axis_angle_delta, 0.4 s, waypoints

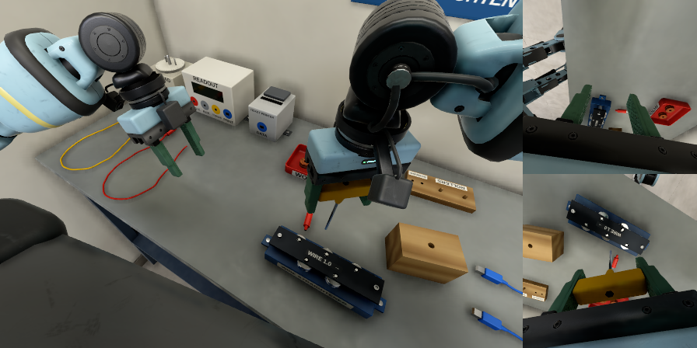R 400 -9 193, 0 -2 -100, -49 87 -1, 75. L 417 273 158, -7 -33 -94, 98 -17 -1, 54. Base. Camera 175 27 484, 61 23 -76, 36 -93 0

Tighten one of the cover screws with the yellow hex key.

right position: -1.5 6.9 -2.6; rotation: 0.00 -0.01 1.00 43.0; gripper: 6.4
left position: 0.0 0.0 0.0
base: 0.0 0.0 0.0
